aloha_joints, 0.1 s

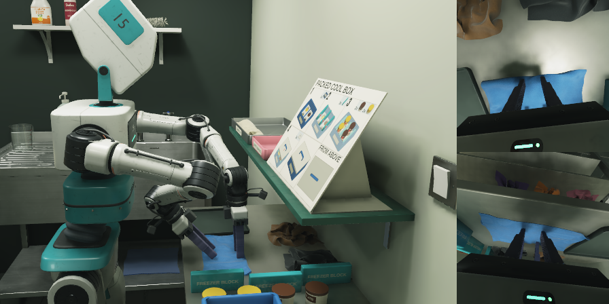R joints 80 13 -126 125 -158 91 128, 391 -51 19, 67 2 -74, -3 100 0, 42. L joints 87 -3 -112 68 -88 68 -107, 484 -50 15, 5 0 -100, 3 -100 0, 42. Torso joints 402. Base. Camera 304 -1348 673, 10 97 -24, 99 -10 1
[1.510, -0.045, -1.950, 1.190, -1.538, 1.179, -1.860, 0.33, 1.397, 0.222, -2.201, 2.182, -2.751, 1.583, 2.232, 0.33, 0.402, 0.000, 0.000, 0.000]

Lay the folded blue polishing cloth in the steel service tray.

[1.509, -0.046, -1.951, 1.189, -1.538, 1.178, -1.856, 0.33, 1.394, 0.222, -2.204, 2.179, -2.754, 1.581, 2.233, 0.33, 0.402, 0.000, 0.000, 0.000]
